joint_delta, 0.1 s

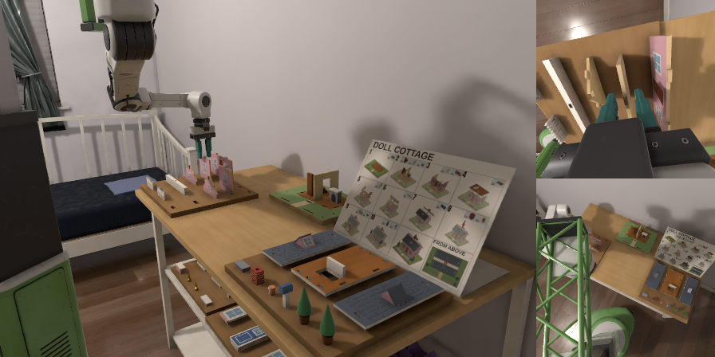R joints -58 62 85 67 -62 -84 -67, 853 174 926, 0 0 -100, 84 -53 0, 30. Torso joints 573. Base. Camera -511 -815 1314, 85 43 -29, 44 -90 -3

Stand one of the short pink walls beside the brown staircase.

R505487501482510515510491 B500500500
